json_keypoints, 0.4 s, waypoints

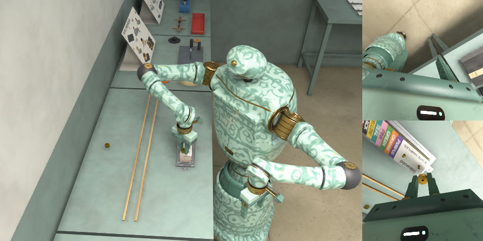R 370 -81 97, 0 0 -100, -22 98 0, 23. L 400 369 163, 0 0 -100, 100 0 0, 73. Base. Camera 1103 860 1251, -47 -61 -64, -80 60 1
{"right": {"points": [369.7, -80.6, 216.9, 374.9, -101.9, 97.0, 365.4, -59.6, 96.9]}, "left": {"points": [399.9, 369.1, 282.6, 446.5, 369.3, 162.5, 353.1, 369.2, 162.7]}, "base": [0.0, 0.0, 0.000]}

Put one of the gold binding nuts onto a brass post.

{"right": {"points": [364.9, -83.3, 216.2, 366.9, -93.4, 96.3, 362.5, -73.8, 96.2]}, "left": {"points": [400.1, 369.2, 282.3, 446.6, 369.5, 162.2, 353.2, 369.5, 162.4]}, "base": [-0.1, -0.1, 0.000]}
